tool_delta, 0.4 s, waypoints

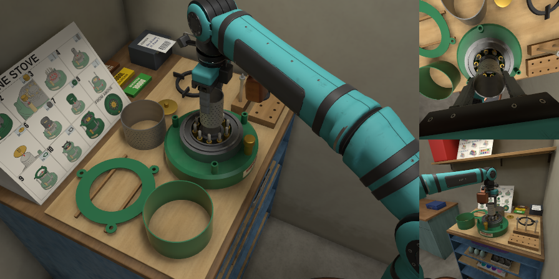R 6 611 659, -1 100 0, 45 0 89, 58. Camera 827, 0 75 66, 100 0 0

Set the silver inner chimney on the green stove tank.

R500501516500500500492
